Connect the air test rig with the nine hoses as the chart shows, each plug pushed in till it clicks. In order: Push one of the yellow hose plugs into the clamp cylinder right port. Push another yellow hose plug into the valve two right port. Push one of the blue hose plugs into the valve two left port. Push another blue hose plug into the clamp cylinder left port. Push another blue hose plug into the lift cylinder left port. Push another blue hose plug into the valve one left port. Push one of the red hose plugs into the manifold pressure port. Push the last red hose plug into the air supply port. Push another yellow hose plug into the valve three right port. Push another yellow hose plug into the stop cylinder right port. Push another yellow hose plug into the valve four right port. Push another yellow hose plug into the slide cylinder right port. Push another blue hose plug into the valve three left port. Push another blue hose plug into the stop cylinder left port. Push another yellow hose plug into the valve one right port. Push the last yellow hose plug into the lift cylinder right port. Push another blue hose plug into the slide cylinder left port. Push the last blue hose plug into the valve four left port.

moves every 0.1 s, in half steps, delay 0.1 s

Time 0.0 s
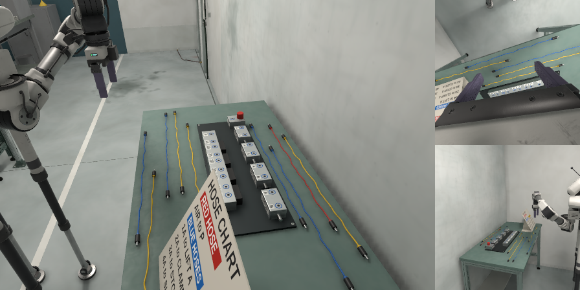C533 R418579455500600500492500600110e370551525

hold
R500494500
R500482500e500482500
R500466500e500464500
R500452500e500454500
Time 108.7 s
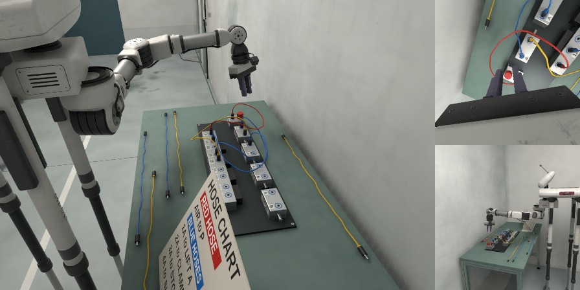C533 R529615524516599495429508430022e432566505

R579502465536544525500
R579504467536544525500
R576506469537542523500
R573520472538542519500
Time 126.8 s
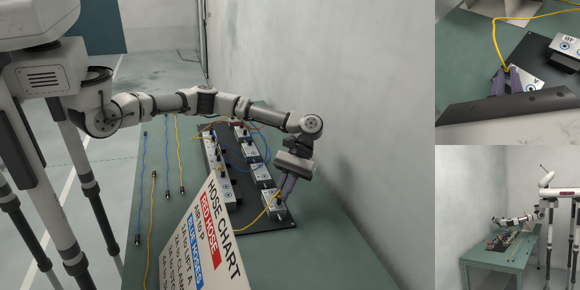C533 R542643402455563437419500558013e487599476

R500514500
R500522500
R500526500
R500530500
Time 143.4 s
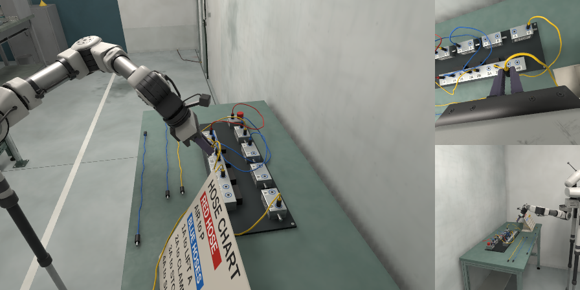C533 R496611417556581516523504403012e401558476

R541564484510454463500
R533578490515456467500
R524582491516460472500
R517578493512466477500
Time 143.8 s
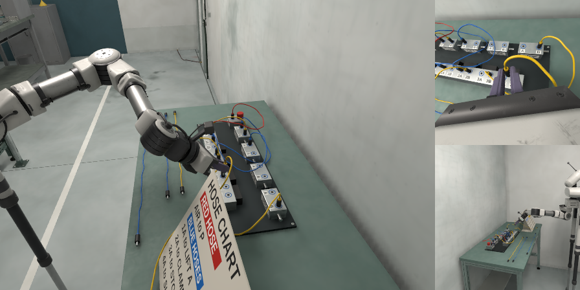C533 R504625414565564542554501416012e416565465

R509570499509480486500
R502558501
R498532499
R498510499500500500500
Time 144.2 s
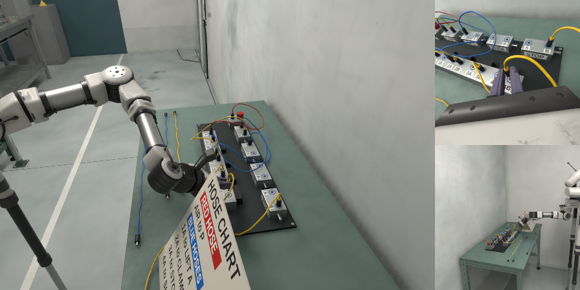C533 R506639414564556553564500423012e425576456

hold
hold
hold
R500510500
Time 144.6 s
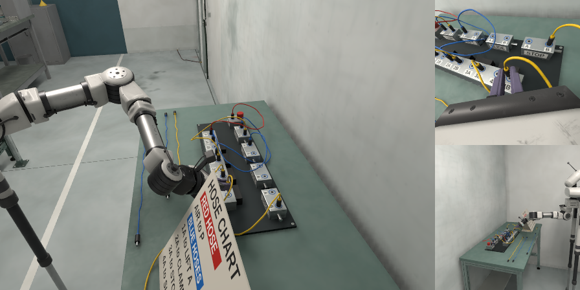C533 R506639414564556553564500423012e425577456

R501518503
R501518503
R500514500
R501512498
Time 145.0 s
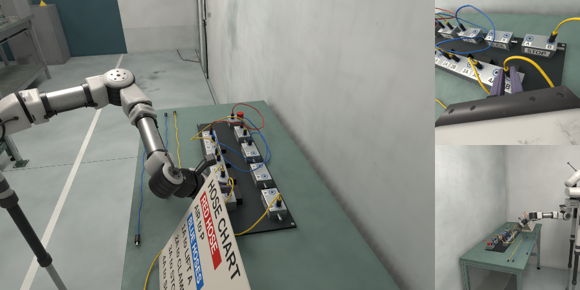C533 R506642414564556553564500423012e425578456

R500512500
R500512500
hold
hold
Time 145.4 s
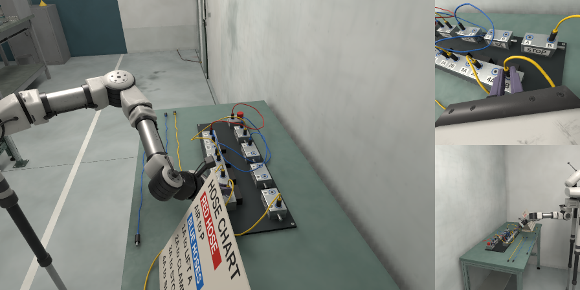C533 R506643414564555553564500423012e425579455

hold
hold
hold
R500514500
R500522500
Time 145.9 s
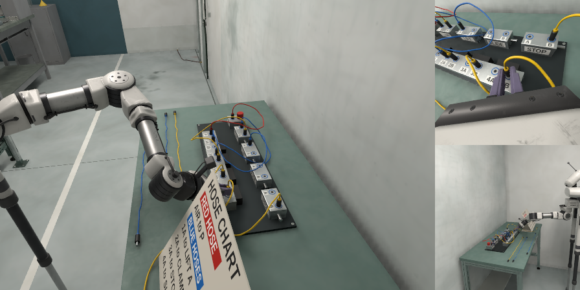C533 R506644414564555553564500423012e426579455

R500528500
R500532500
hold
hold
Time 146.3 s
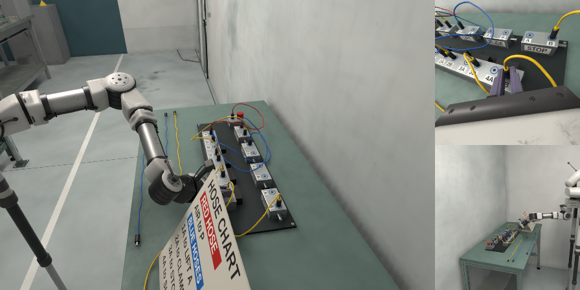C533 R506645414565553554564500423012e426581455

R500512500
R500500500
R500498500
hold
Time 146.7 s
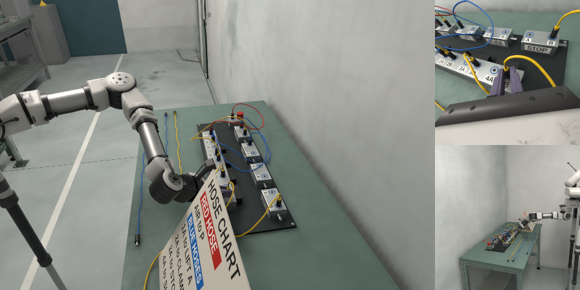C533 R506645414564555553564500423012e426581455

hold
hold
R500498500500500500510
hold
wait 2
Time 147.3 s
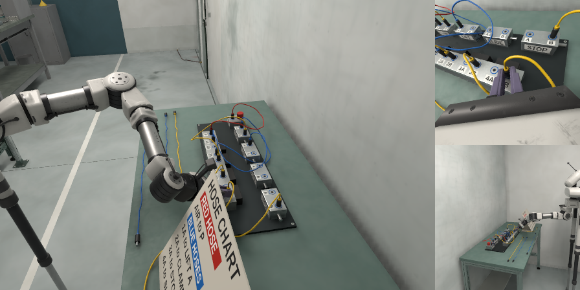C533 R506645414564556553564500423013e426580455

hold
hold
R488490492500502500500
R469472479499506502500
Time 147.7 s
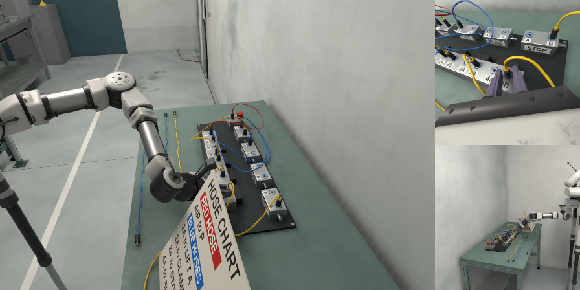C533 R506645414564556553564500423022e426580455

R458456473498518506500
R455446478496536511500e458442549
R453444484497548516500e441430562
R450440485497554516500
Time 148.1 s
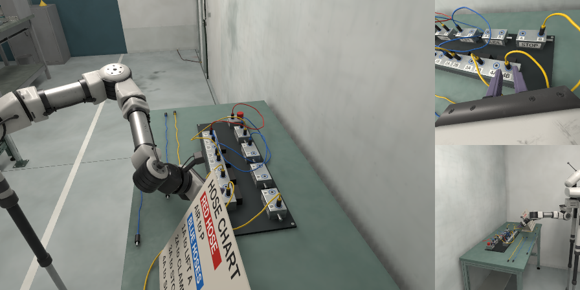C533 R498637409568559543552502415022e421573461

R450440485496558518500
R448442485496560520500
R446446484498560518500
R444454483498558518500
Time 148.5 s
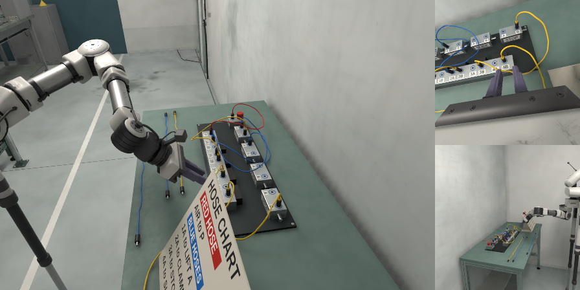C533 R487624406571570511513503401022e404559475

R442464485500558519500e422482537
R440470484502558518500e432496532
R436480485505560516500e441494524
R432488483507560517500e454494518
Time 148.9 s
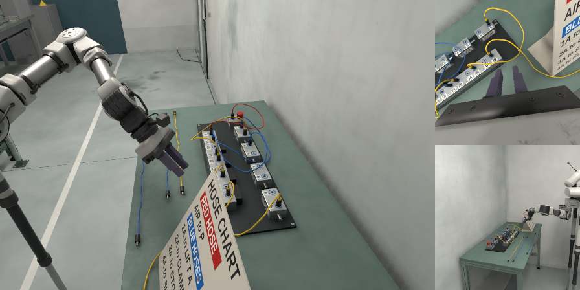C533 R475616402560579484470503405022e387553483

R432496483509558516500
R431500485510558514500
R429502486512560515500
R428502488513558513500
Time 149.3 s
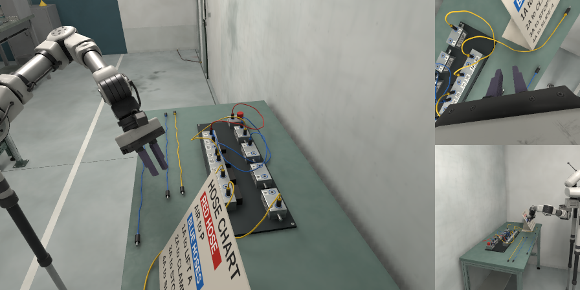C533 R460614399539586468433503426022e379553486

R430502489515558511500
R430502489516560510500
R432502490516560508500
R434502490517558506500
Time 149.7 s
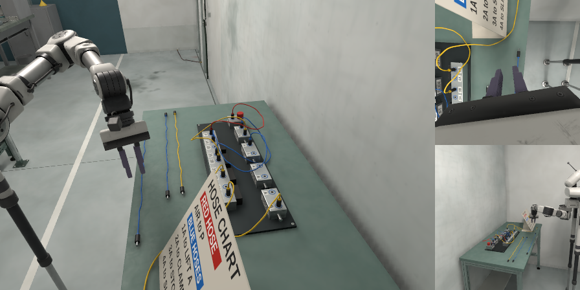C533 R445615396517592465408503462022e379556487

R441502487518558504500
R451502482518558502500
R466502476520558498500
R479502470518558496500
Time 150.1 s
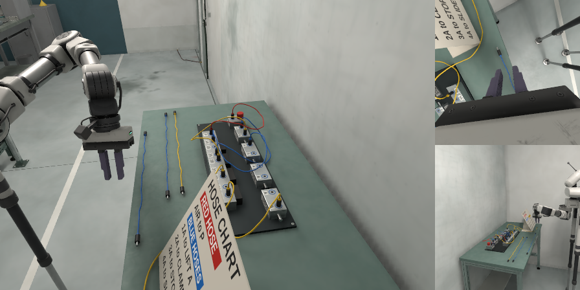C533 R432615393501596474400503505022e384556485

R492502461516556495500
R506502456515556492500
R517500451516558491500
R522500446515558488500
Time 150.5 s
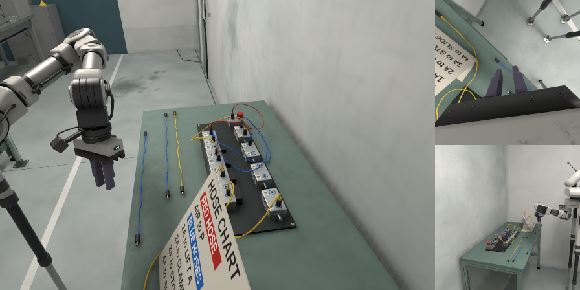C533 R430615385497599487411503546022e398553476

R527500444513556487500
R527500444513556485500
R528500442511556485500
R528500442508556484500
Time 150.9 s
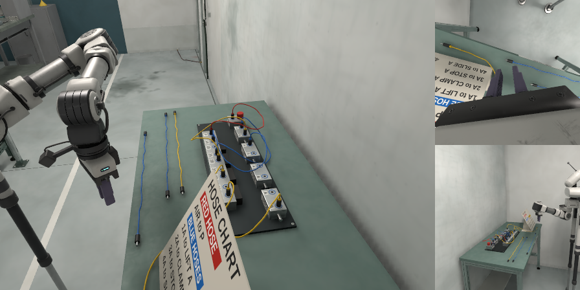C533 R435615373503600498439503580022e414550462

R531500441506558483500
R531498441504558482500
R529498438502556482500
R529498438500556481500
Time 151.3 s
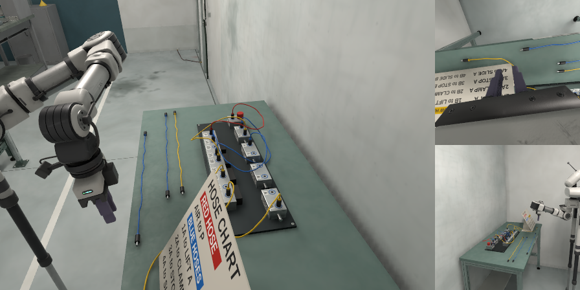C533 R442615361514599500479503598022e423550450

R527502437500558481500
R527504437498558480500
R526510437496556482500
R525518439493556483500
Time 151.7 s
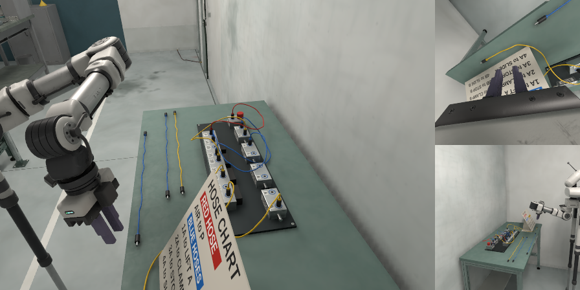C533 R448616347526596491522503597022e428552442

R522526440491558482500
R522534442489558484500
R519544443488556485500e511538499
R517550443485556487500e509540497
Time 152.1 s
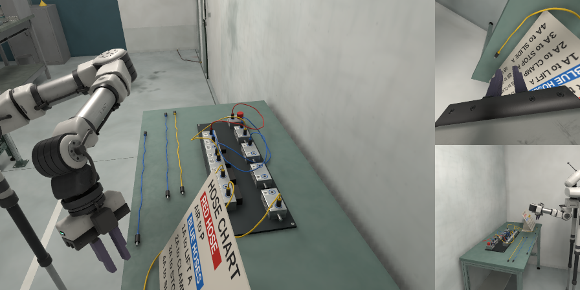C533 R453621334530592474561502579022e432560439

R515554444485558487500
R514558446483558488500
R512562453484550490500
R509568467488536492500
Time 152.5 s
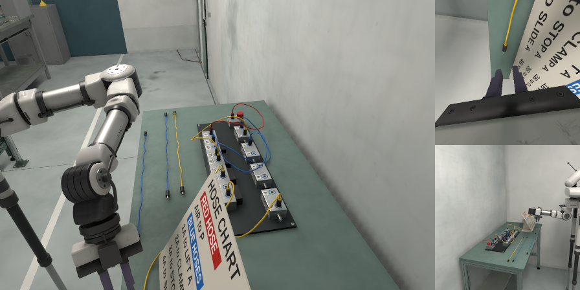C533 R457633322523585453589502546022e434571438

R504556480493522496500
R501528492
hold
hold
